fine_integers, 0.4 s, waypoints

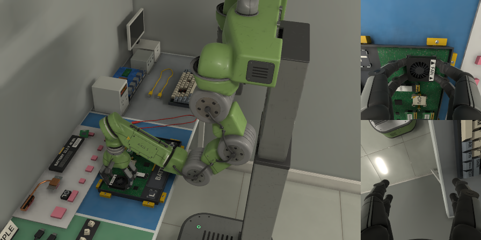R 139 -614 81, 0 0 -100, 96 -27 0, 126, tips 18 -74 147, 18 74 147, -18 74 147, -18 -74 147. L 398 181 28, 0 0 -100, 100 0 0, 54, tips 18 35 147, 18 -35 146, -18 -35 146, -18 35 146. Base. Camera -48 1121 1109, 18 -77 -62, -97 -25 2
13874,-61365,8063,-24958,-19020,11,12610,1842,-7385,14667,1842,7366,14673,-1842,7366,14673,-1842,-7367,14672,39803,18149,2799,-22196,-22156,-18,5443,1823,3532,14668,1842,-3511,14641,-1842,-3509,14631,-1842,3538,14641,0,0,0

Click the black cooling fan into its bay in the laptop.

13845,-61367,8065,-24969,-19029,-7,12610,1842,-7381,14669,1842,7362,14674,-1842,7362,14674,-1842,-7362,14674,39767,18155,2800,-22191,-22157,-12,6805,1824,4285,14673,1842,-4192,14641,-1842,-4187,14631,-1842,4285,14647,-2,-7,0
